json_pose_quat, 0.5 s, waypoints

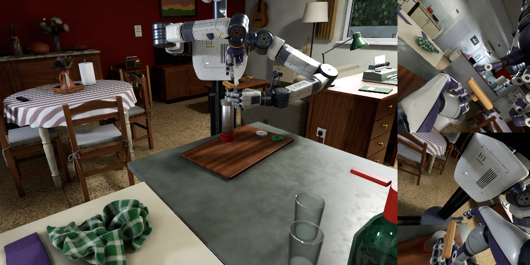R 379 83 311, -1 1 -100, -98 -19 1, 96, tips 15 -13 122, 24 106 124, 6 106 126, -10 40 66, -21 39 60. L 398 76 231, -45 -89 0, -89 45 0, 4, tips 14 -35 124, 21 -53 126, 5 -54 126, -10 -43 56, -22 -42 51. Base. Camera 1546 171 519, -91 -19 -37, -19 98 -4
{"right": {"position": [0.379, 0.083, 0.311], "rotation": [0.000, -0.771, 0.637, 0.004], "gripper": 0.096, "thumb": [0.015, -0.013, 0.122], "index": [0.024, 0.106, 0.124], "middle": [0.006, 0.106, 0.126], "ring": [-0.010, 0.040, 0.066], "little": [-0.021, 0.039, 0.060]}, "left": {"position": [0.398, 0.076, 0.231], "rotation": [0.602, 0.373, -0.601, 0.371], "gripper": 0.004, "thumb": [0.014, -0.035, 0.124], "index": [0.021, -0.053, 0.126], "middle": [0.005, -0.054, 0.126], "ring": [-0.010, -0.043, 0.056], "little": [-0.022, -0.042, 0.051]}, "base": [0.000, 0.000, 0.000]}

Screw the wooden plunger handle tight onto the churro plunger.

{"right": {"position": [0.392, 0.073, 0.311], "rotation": [0.001, -0.807, 0.591, 0.003], "middle": [0.007, 0.107, 0.126], "ring": [-0.010, 0.040, 0.065]}, "left": {"position": [0.398, 0.076, 0.230], "rotation": [0.601, 0.372, -0.602, 0.372], "gripper": 0.000, "thumb": [0.016, -0.057, 0.116], "index": [0.020, -0.036, 0.117], "middle": [0.005, -0.048, 0.123], "little": [-0.021, -0.041, 0.051]}}
